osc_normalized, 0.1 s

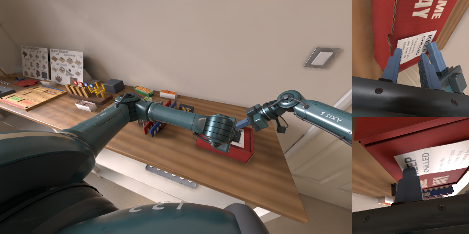R 578 -37 91, -2 58 -81, -100 -4 0, 0. L 471 -10 118, 67 -22 -71, 73 5 68, 30. Base. Head 27 40. Camera 104 38 475, 68 35 -64, 45 -89 0

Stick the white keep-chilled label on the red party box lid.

[-0.008, 0.003, 0.037, 0.000, 0.000, 0.000, 1.00, -0.024, 0.114, 0.064, -0.003, 0.083, 0.002, -0.08, 0.000, 0.000, 0.000, 0.000, 0.000]
